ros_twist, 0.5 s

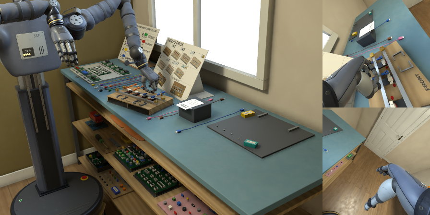R 435 73 1168, 0 0 -100, 100 0 0, 96, tips 15 -12 123, 21 106 124, 4 106 125, -13 107 122, -28 104 102. L 255 519 863, -8 -6 -99, -91 -40 10, 0, tips 17 -35 107, 19 -54 108, 6 -45 64, -10 -42 58, -22 -41 52. Base. Camera 1828 -321 1544, -80 46 -40, 52 85 -5

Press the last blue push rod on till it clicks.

right_twist: {linear: {x: 0.000, y: 0.000, z: 0.000}, angular: {x: 0.00, y: 0.00, z: 0.00}}
right_gripper: {position: 0.096}
right_thumb: {thumb_x: 0.000, thumb_y: 0.000, thumb_z: 0.000}
right_index: {index_x: 0.000, index_y: 0.000, index_z: 0.000}
right_middle: {middle_x: 0.000, middle_y: 0.000, middle_z: 0.000}
right_ring: {ring_x: 0.000, ring_y: 0.000, ring_z: 0.000}
right_little: {little_x: 0.000, little_y: 0.000, little_z: 0.000}
left_twist: {linear: {x: 0.000, y: 0.000, z: 0.000}, angular: {x: 0.00, y: 0.00, z: 0.00}}
left_gripper: {position: 0.007}
left_thumb: {thumb_x: 0.000, thumb_y: 0.007, thumb_z: 0.000}
left_index: {index_x: -0.002, index_y: -0.018, index_z: 0.000}
left_middle: {middle_x: 0.000, middle_y: 0.002, middle_z: 0.015}
left_ring: {ring_x: 0.000, ring_y: 0.002, ring_z: 0.008}
left_little: {little_x: -0.001, little_y: 0.000, little_z: 0.007}
cmd_vel: {linear: {x: 0.000, y: 0.000}, angular: {z: 0.000}}
